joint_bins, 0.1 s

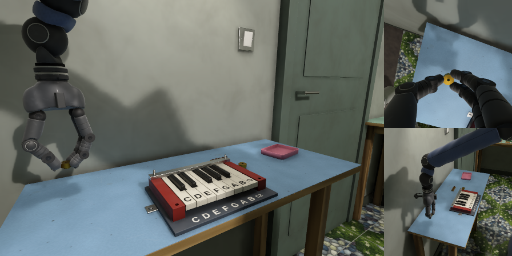R joints 110 12 122 80 56 26 -28, 741 -749 890, -1 0 -100, -91 -41 1, 12, tips 0 -20 176, 15 14 177, -15 15 178. Torso joints 665. Base. Camera 608 -241 1047, -33 -92 -20, -94 34 -1

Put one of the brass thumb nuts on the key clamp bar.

124 123 118 135 139 120 97 0 128 128 128 128 128 128 128 128 128 127 128 128 128
